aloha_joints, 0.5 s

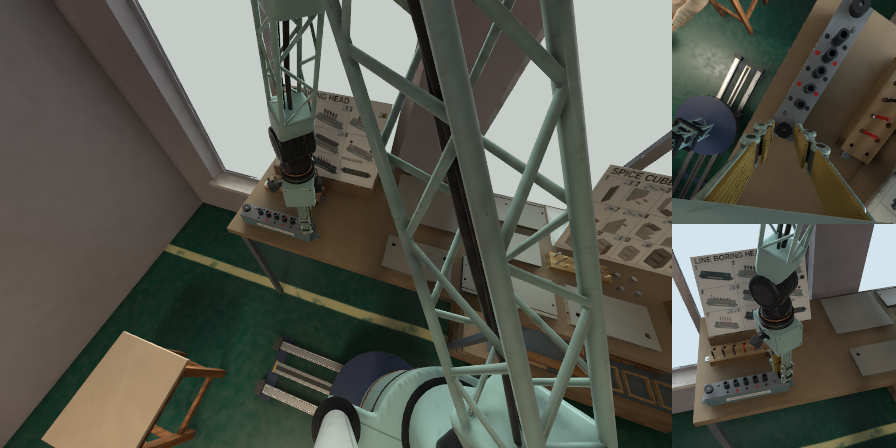R joints -49 40 123 1 17 -65, 446 480 87, 0 0 -100, 92 39 0, 38. Torso joints 225. Base. Camera 46 233 781, 51 18 -84, 33 -94 0
[-0.854, 0.700, 2.141, 0.014, 0.301, -1.130, 0.22, 0.225, 0.000, 0.000, 0.000]

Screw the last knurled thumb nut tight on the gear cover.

[-0.856, 0.699, 2.145, -0.003, 0.293, -1.913, 0.22, 0.225, 0.000, 0.000, 0.000]
